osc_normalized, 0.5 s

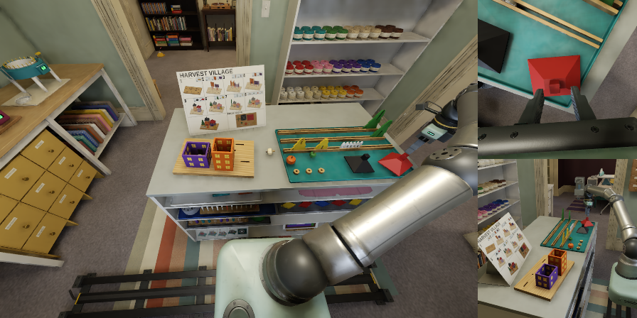R 422 -571 110, 0 0 -100, 48 -87 0, 40. Base. Head -2 51. Camera 8 148 589, 62 -2 -78, -3 -100 0

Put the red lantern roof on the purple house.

[-0.033, 0.020, -0.216, 0.001, 0.000, -0.014, 0.27, 0.000, 0.000, 0.000, 0.000, 0.000]
